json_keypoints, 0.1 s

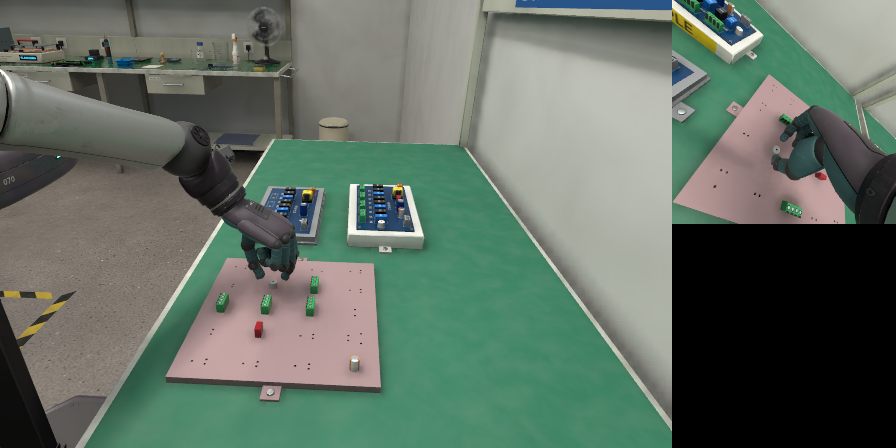R 516 11 29, 0 0 -100, 100 0 0, 14, tips 15 26 124, 15 67 125, 7 43 74, -10 40 66, -21 39 59. Base. Camera 646 -589 422, -4 89 -45, 100 6 2
{"arm": {"points": [516.3, 10.8, 149.5, 499.4, 10.6, 29.5, 533.3, 10.5, 29.5], "thumb": [15.3, 26.4, 124.1], "index": [15.4, 67.3, 125.3], "middle": [6.5, 43.4, 74.0], "ring": [-10.1, 40.3, 65.7], "little": [-21.3, 39.5, 59.3]}, "base": [0.0, 0.0, 0.000]}

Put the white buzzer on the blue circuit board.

{"arm": {"points": [516.4, 11.8, 143.9, 501.6, 11.6, 23.9, 531.2, 11.5, 23.9], "thumb": [15.3, 30.4, 124.1], "index": [15.4, 62.3, 125.3], "middle": [6.3, 43.7, 73.7], "ring": [-10.1, 40.3, 65.4], "little": [-21.0, 39.5, 59.3]}, "base": [0.0, -0.1, 0.000]}
